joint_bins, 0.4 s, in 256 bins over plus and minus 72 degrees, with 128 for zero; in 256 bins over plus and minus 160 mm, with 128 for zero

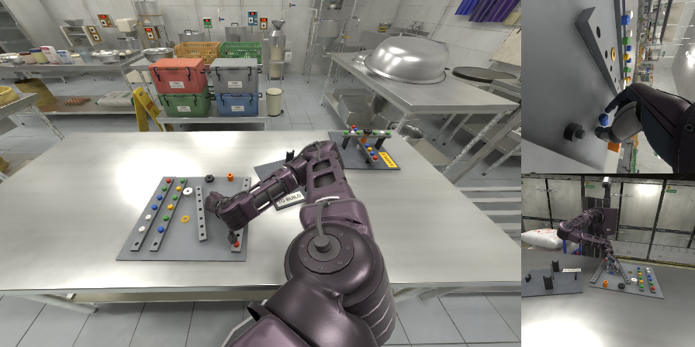R joints 58 68 -93 132 2 -77 42, 437 -275 20, 31 -62 -72, 89 45 0, 17, tips 12 19 104, 12 60 105, 5 37 62, -8 34 55, -18 33 50. Torso joints 607. Base. Head -52 44. Camera 101 -67 531, 44 -57 -70, -79 -61 0

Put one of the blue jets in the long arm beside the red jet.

128 128 128 128 127 127 128 36 128 132 128 128 123 128 128 128 128 128 128 128 128 128 128 128 128 128 128 128 128
